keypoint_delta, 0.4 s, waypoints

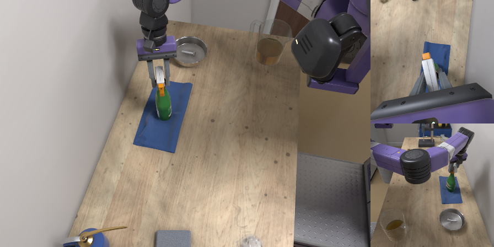R -86 770 621, 3 97 -26, -99 0 -13, 33. Camera 950, -1 86 52, 100 1 0

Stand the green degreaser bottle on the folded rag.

R500503501532500504468500495
